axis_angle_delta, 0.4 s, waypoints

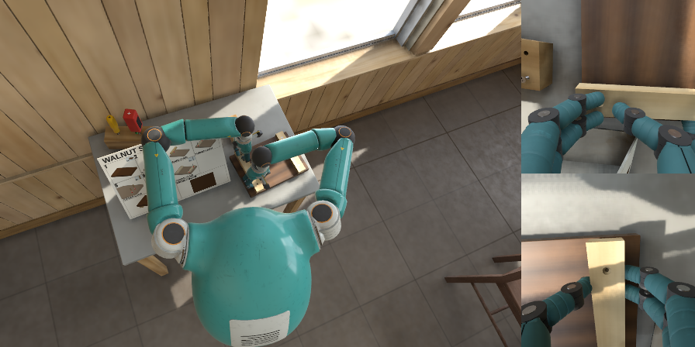R 341 -73 54, 2 2 -100, -35 94 1, 27, tips 0 -23 145, 12 22 147, -12 22 147. L 450 -32 74, 0 -1 -100, -94 -35 0, 8, tips 0 13 145, 12 -12 147, -12 -12 147. Base. Camera -142 99 1359, 36 -14 -92, -14 -99 9

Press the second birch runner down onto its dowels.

right position: 0.0 0.0 -0.9; rotation: -0.04 0.11 -0.99 0.2; gripper: 1.2; thumb: 0.0 3.2 -1.6; index: 0.0 -2.8 -1.2; middle: 0.0 -2.7 -1.2
left position: 0.0 0.0 -1.1; rotation: 0.36 -0.35 -0.87 0.6; gripper: 0.8; thumb: 0.0 0.0 0.0; index: 0.0 0.0 0.0; middle: 0.0 0.0 0.0
base: 0.0 0.0 0.0
